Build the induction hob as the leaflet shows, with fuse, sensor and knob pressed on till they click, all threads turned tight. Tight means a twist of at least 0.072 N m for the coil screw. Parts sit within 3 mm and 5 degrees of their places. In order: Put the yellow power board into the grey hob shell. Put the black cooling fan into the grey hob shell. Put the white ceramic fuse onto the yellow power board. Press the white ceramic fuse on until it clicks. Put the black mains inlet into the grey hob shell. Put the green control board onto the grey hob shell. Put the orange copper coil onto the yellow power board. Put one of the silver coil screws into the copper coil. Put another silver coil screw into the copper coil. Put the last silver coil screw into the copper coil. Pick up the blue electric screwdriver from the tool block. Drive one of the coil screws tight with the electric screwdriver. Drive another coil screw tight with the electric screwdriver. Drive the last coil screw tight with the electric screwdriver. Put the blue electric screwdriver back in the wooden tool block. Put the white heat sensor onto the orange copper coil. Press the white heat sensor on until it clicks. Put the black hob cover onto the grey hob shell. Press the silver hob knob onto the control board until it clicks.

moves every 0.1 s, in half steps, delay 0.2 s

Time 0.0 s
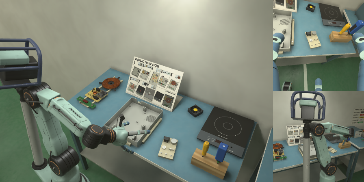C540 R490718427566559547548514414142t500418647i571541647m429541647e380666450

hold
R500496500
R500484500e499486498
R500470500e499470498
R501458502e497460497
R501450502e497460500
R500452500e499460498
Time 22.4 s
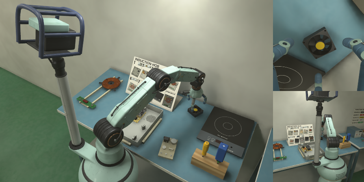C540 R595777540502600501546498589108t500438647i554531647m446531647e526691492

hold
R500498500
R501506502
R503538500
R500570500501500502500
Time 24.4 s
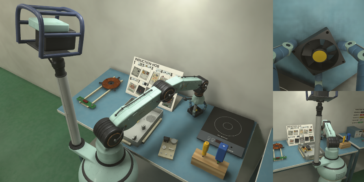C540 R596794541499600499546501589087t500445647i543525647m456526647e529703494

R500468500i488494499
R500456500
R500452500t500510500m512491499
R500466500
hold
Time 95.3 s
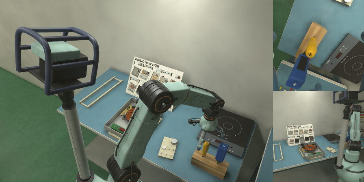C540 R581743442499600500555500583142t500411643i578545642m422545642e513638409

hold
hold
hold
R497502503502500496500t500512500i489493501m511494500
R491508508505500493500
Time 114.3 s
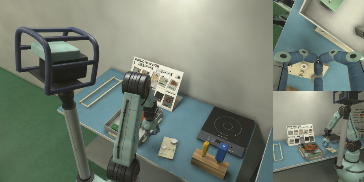C540 R507778480500600499553501585006t500489632i509505632m491505632e493643434

R429500580501514502500
R429500580501516502500
R429502580501516502500
R430502578501514502500t500501499i499499500m501499500
R430500578501514502500
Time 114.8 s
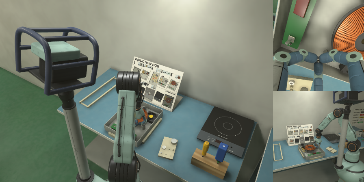C540 R488778502500600498564501576006t500489632i509505632m491505632e485650446

R431502576501514502500
R437504570501514502500
R441508564501512502500
R451516553501510502500
R463524543501508502500
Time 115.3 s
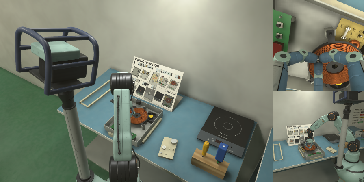C540 R471779523500600498574501568006t500489632i510505633m490505633e476660457

R478518524
hold
hold
Rm502499498
hold
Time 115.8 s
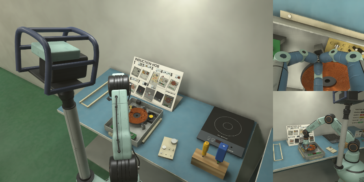C540 R466783528499600499576501565006t500489632i510505633m490505633e473665461

R501510502502500499500
R501518502
R500518500
R500512500
hold
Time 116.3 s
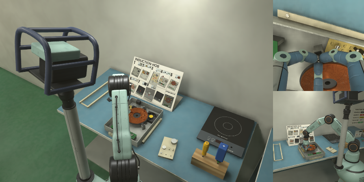C540 R466785528500600499576501565006t500489632i510505633m491505632e473666462

hold
R500500500i498498498m501500500
hold
hold
R500504500
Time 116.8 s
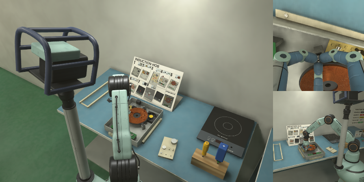C540 R466786528500600499576501565006t500489632i510505632m491505632e473667463

R500506500
hold
hold
hold
Rt500501500i499500500
Rt500500501i499500500m501500500
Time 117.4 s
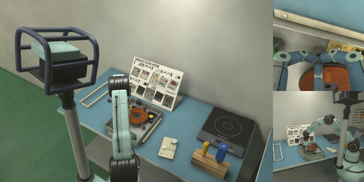C540 R466787528500600499576501565006t500489632i510505632m490505632e473668463

Rt500498500i502501500m498501500
Rt500495500i504502500m496502500
Rt500492500i507504500m493504500
Rt500495500i505503500
Ri503502500
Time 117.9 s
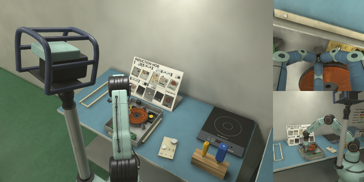C540 R466787528500600499576501565015t500484633i513507632m487507632e473668463

Ri501501500
R500496500
R500486500m498501501
R500474500m499501500
R500462500
R502466499m501500500
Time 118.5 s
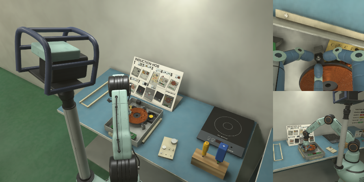C540 R466785528500600499576500565022t500481632i516509633m483510633e473666462

R500482500
hold
hold
hold
R508500493503500500500
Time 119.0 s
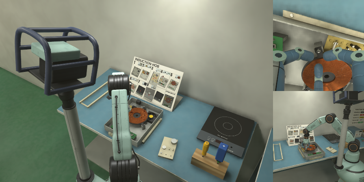C540 R466780528500600499576500565022t500481632i516509633m484510633e473664460

R517500486508498501500
R531500471514494501500
R547500457518490500500
R562498444517488498500
R572498433516486497500
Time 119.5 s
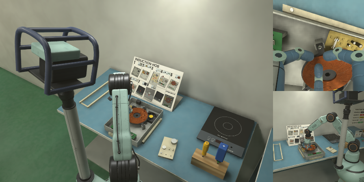C540 R471780524499600507574496567022t500481632i516509633m484510633e477657454

R576500429509486495500
R578500431500486494500
R577500433498484494500
R577500433496484493500
R576500429495486494500
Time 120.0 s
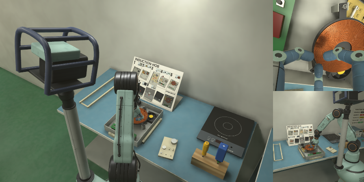C540 R488779508501599516565487575022t500481632i516509633m484510633e485648444

R573500429495486494500
R571500429495486494500
R569500424493486495500
R564500418492486497500
R556500415492486497500
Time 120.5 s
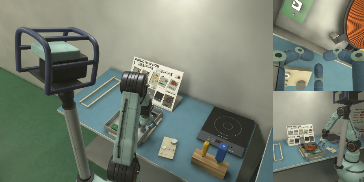C540 R508779489503599514553487583022t500481632i516509633m484510633e493643435

R548500411490486498500
R541504412487486500500
R534514420486486502500
R529526433487490503500
R518538453490494503500
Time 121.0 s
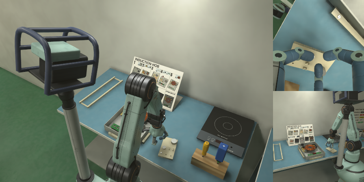C540 R523780463502600506540494591022t500481632i516509633m484510633e501640425

R509544474491496502500
R505530490
hold
R500500500
hold
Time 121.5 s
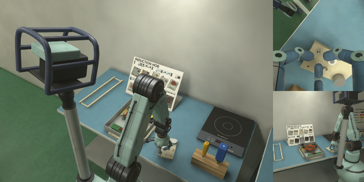C540 R526788454499600499535501593022t500481632i516509633m484510633e507644429

R500504500
R500518500
R500534500
R500536500
R500530500
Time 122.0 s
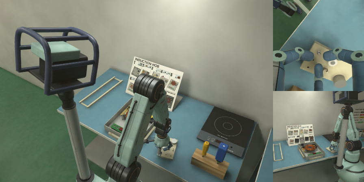C540 R526791453500600499536501593022t500481632i516509633m484510633e509646432

R500516500
hold
hold
Rt500504500i496498500m504498500
hold
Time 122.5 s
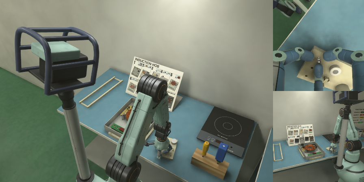C540 R526796453500600499536501593021t500482632i516509632m484510632e511649435

Rt500504500m504497500
Rt500504501i496498501m504497501
Ri496498501
Rt500504500m504498500
Rt500504500i496498500m504498500
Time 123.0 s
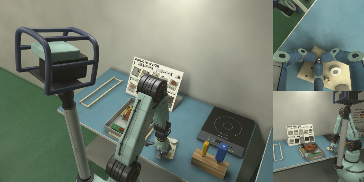C540 R526796453500600499536501593009t500487632i511506632m489506632e511649435

Rt500500499i498499499m502499499
Rt500500499i498499498m502499498
R500498500
R500490500
R500482500
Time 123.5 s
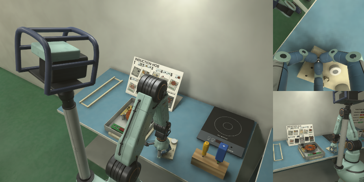C540 R526796453500600499536501593006t500489632i510505632m491505632e511649435

R500478500
R500470500
R499464498
R499474498
R500490500
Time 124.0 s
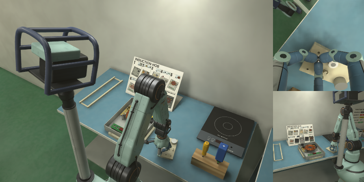C540 R526789454500600499536501593006t500489632i510505632m491505632e508645431

hold
hold
R500490500
R497478505
R487468525
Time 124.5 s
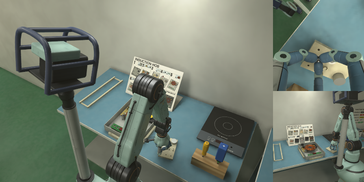C540 R526786454500600499536501593006t500489632i510505632m491505632e506643428

R477464546500498500500
R463470571
R455482586
R451492593501500502500
R452498594
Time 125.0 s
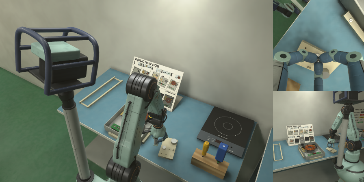C540 R519779468500600499535501594006t500489632i510505632m491505632e499641429

R452500594501498502500
R454502590
R457504585
R459508578
R465516564
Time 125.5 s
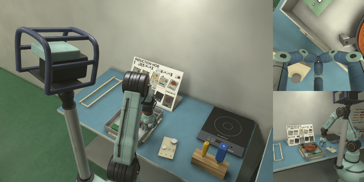C540 R507779493500600499534501594006t500489632i510505632m491505632e494647441

R474524549501498502500
R487518527
hold
hold
hold
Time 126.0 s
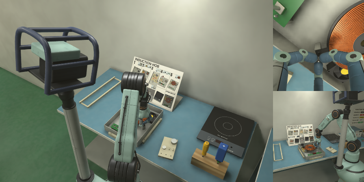C540 R501783504499600499533501594006t500489632i510505632m491505632e491653449

R500500500
hold
R501504502
R501514502t500502499i499498499m501499499
R500520500
R500516500
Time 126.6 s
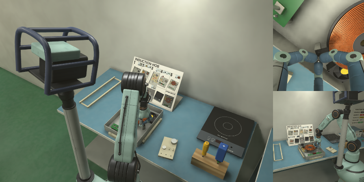C540 R501783504499600499533501594006t500489632i510505632m491505632e492653449

R500508500
hold
hold
hold
R500504500
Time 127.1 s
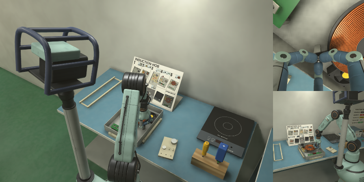C540 R501786504499600499533501594006t500489632i510505632m491505632e492655451

R500506500
hold
R500502500
Rt500501499i498500499
hold
hold
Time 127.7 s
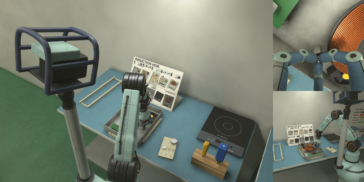C540 R501787504499600499533501594006t500489632i510505632m491505632e492656451

Rt500501500i500499500m501500500
Rt500499500i501500500m499501500
Rt500497500i503501500m497502500
Rt500494500i505502500m495503500
Rt500493500i506504500m494503500
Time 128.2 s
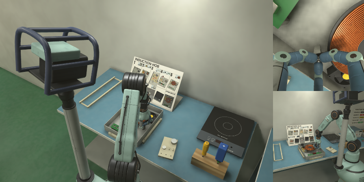C540 R501787504499600499533501594008t500488632i511505633m490506633e492656451

hold
Rt500498500
R498498501i503503501m499501500
R498490501
R500478500
